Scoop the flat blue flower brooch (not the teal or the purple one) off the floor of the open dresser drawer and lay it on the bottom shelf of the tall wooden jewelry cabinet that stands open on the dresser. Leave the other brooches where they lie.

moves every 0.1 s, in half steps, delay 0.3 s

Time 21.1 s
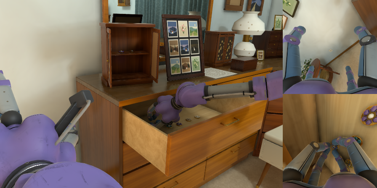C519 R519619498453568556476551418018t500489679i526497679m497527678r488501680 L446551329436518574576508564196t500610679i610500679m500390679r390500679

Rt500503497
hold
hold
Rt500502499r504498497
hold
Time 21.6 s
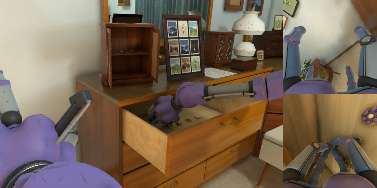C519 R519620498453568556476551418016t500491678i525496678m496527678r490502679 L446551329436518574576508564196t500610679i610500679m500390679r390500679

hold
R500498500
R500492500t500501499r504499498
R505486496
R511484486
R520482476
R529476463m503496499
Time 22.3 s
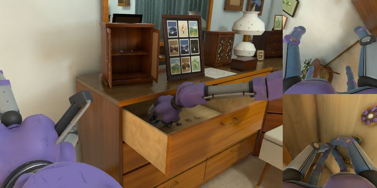C519 R519619498453568556476551418017t500491678i525496678m497527678r489503679 L446551329436518574576508564196t500610679i610500679m500390679r390500679

R535466451
R535450445503500501500
R525432447505502502500t500501499
R507416457506504504500r503499498
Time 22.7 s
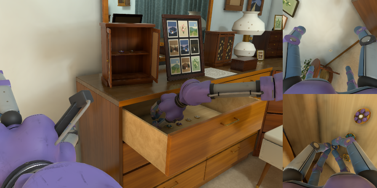C519 R525614492453568556476551418017t500490678i525497678m497527679r489503679 L446551329436518575576508564196t500610679i610500679m500390679r390500679

R492408466507506506500
R484404474509506505500
R479404478511506504500
R467406490511508506500
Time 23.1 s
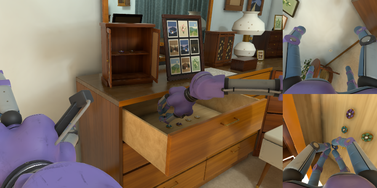C519 R529599482453566559474554420018t500490678i525497678m497528679r489503678 L446551329436518575576508564196t500610679i610500679m500390679r390500679

R453412503515508509500
R443424519517508510500
R433436532518510512500
R428452545518510512500
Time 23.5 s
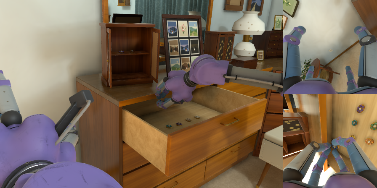C519 R523579479453559566468558425018t500490678i525497678m497528679r489503678 L446551329436518574576508564196t500610679i610500679m500390679r390500679

R425462553518510512500
R423470558516510512500
R425474557516508511500
R433478552515508509500
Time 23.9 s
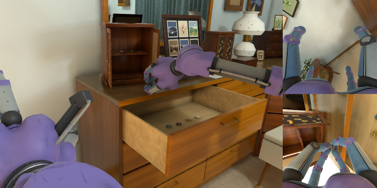C519 R509566486454546576458564435018t500490678i525497678m497528679r489503678 L446551329436518574576508564196t500610679i610500679m500390679r390500679

R443482545515506509500
R456486533510504509500
R469492525507504506500
R486496513
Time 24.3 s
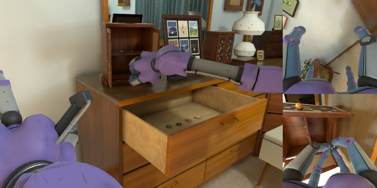C519 R494560498456534583449567446018t500490678i525497678m497528679r489503678 L446551329435518574576508564196t500610679i610500679m500390679r390500679

R495500504
hold
hold
hold
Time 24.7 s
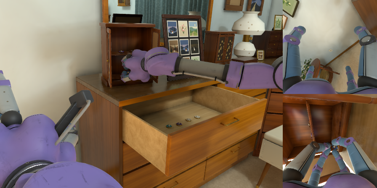C519 R488558502457529586446567450018t500490678i525497678m497528679r489503678 L446551329436518574576508564196t500610679i610500679m500390679r390500679

hold
R495504509
R490506522500504500500
R486506532500506500500
R483508536500506500500
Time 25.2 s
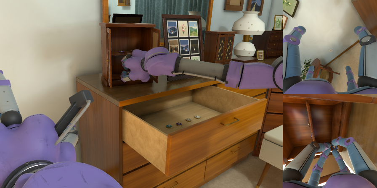C519 R488558503457529585446567450018t500490678i525497678m497528679r489503678 L446551329436518574576508564196t500610679i610500679m500390679r390500679

R481510541500508500500
R478510545499508498500
R478510545499508498500
R483510540500508500500
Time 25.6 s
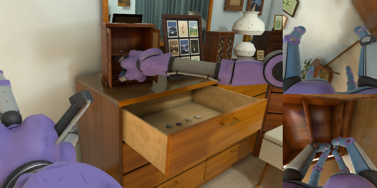C519 R485560510461529588443567453018t500490678i525497678m497528679r489503678 L446551329436518574576508564196t500610679i610500679m500390679r390500679

R486512532t500500499
R488514523500502500500
R491514515r503500498
R495512509
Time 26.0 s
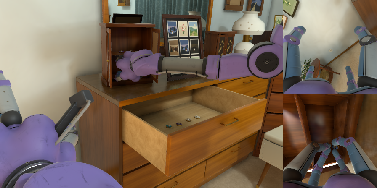C519 R481562519466529590441568456018t500490678i525497678m497528679r489503678 L446551329436518574576508564196t500610679i610500679m500390679r390500679

R498506505t500501500
hold
Rr503499499
hold
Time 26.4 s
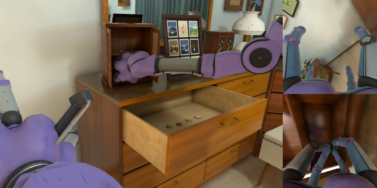C519 R479565521466529590441568456018t500490677i525497678m496527679r489503678 L446551329436518574576508564196t500610679i610500679m500390679r390500679

hold
hold
hold
hold
hold
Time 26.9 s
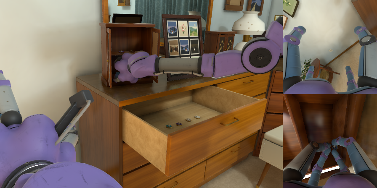C519 R479565521466529589441567456017t500490678i525497678m496527679r489503678 L446551329436518574576508564196t500610679i610500679m500390679r390500679

hold
Rt500501499
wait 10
Rt500502500
hold
hold
hold
hold
Rt500501499
Rt500498500i498503499m504498499r500498499
Rt500487502i503503500m504503500r489498501
Rt500479501i508503500m504507500r478499501
Rt500480500i509502500m504508501r477499501
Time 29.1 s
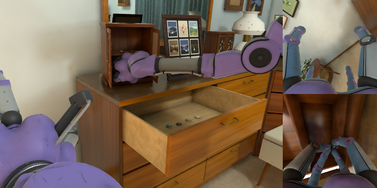C519 R479565521466529589441567456017t500490678i525497678m496526678r489503678 L446551329436518574576508564196t500610679i610500679m500390679r390500679

Rt500485500i509502501m504509502
Rt500493500i509502501m504510502
Rm504510502
Ri507502502m505510502
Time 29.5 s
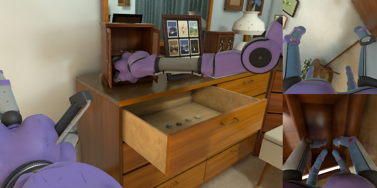C519 R479564521466529590441568456042t500468678i531499678m498529678r467501679 L446551329436518574576508564196t500610679i610500679m500390679r390500679

R501504497i506502502m505511502r500499500
R502500495m505511503r501499500
R507496486m505510503
R510494474m503508502
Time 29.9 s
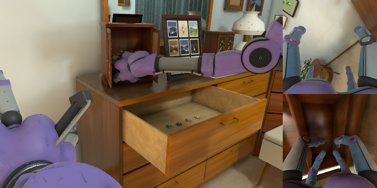C519 R479564521466529589441567456048t500465679i535500678m499532678r465501679 L446551329436518574576508564196t500610679i610500679m500390679r390500679

R518488457500498500500i498500500m502505501
R527482442500494500500t500498501i499499500m498500500r497500500
R538480428497490499500t500490500i506499499m497504499r490500500
R547480418493486499500t500494500i504499500m497499499r494500500
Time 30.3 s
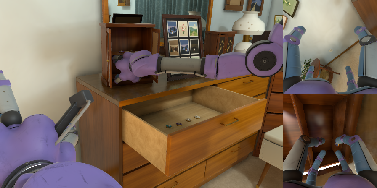C519 R482562516465530589441567455058t500465679i539501679m503542680r465500679 L446551329436518574576508564196t500610679i610500679m500390679r390500679

R554482415488484499500t500489500i511500500m499507499r488500500
R557488418481484497500t500491500i509500500m500507500r490500500
R554494425478484495500t500489500i512500500m500511500r488500500
R547496438478484495500t500487500i513500500m500513500r487500500
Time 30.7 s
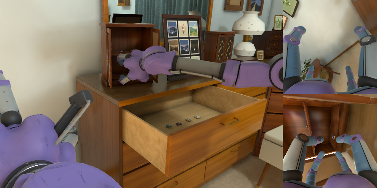C519 R491559499458535584447565446067t500456679i543500679m500544679r457500679 L446551329436518575576508564196t500610679i610500679m500390679r390500679

R537498451481488496500t500491500
R528498464486492498500t500483500i518500500m500518500r482500500
R516500477491496500500t500484500i517500500m500518500r483500500
R507500490496498500500
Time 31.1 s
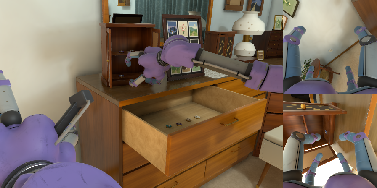C519 R502558485451548573456558432097t500441679i558500679m500557679r443500679 L446551329436518575576508564196t500610679i610500679m500390679r390500679

R499500498m500507499
R498500501
hold
hold
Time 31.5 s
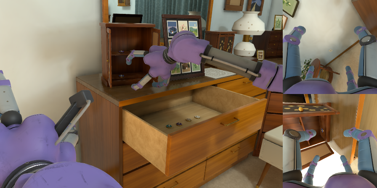C519 R504558482450551569458555428129t500426679i574500679m500574679r426500679 L446551329436518574576508564196t500610679i610500679m500390679r390500679

hold
hold
hold
hold
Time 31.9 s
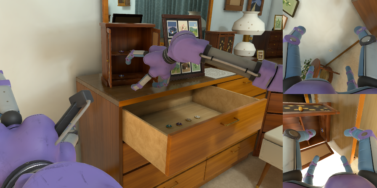C519 R504558482450552570458555428130t500426679i574500679m500575679r426500679 L446551329436518574576508564196t500610679i610500679m500390679r390500679

hold
hold
hold
hold
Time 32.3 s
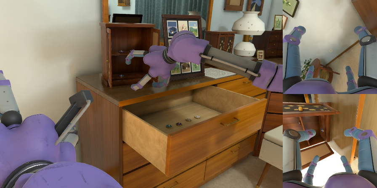C519 R504558482450552570458555428130t500426679i574500679m500575679r426500679 L446551329436518574576508564196t500610679i610500679m500390679r390500679

done
